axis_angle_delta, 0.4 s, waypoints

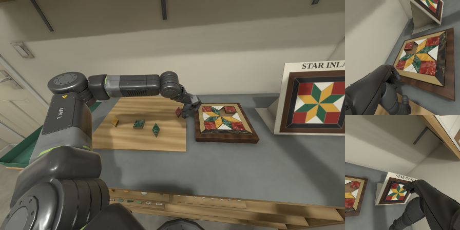R 599 -116 1229, -1 0 -100, 100 0 -1, 96, tips 15 -12 123, 21 106 124, 4 106 125, -13 107 122, -28 104 102. L 521 252 909, 0 0 -100, -97 24 0, 27, tips 16 -18 107, 16 -76 108, 7 -44 74, -10 -40 66, -22 -39 59. Base. Head 36 35. Camera 135 53 1291, 58 48 -66, 58 -81 -8

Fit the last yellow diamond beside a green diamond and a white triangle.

right position: 0.0 0.0 0.0
left position: -7.7 13.7 0.6; rotation: 0.21 0.17 0.96 1.6; gripper: 2.7; thumb: 0.0 0.0 0.0; index: 0.0 0.0 0.0; middle: 0.0 0.0 0.0; ring: 0.0 0.0 0.0; little: 0.0 0.0 0.0
base: 0.0 0.0 0.0
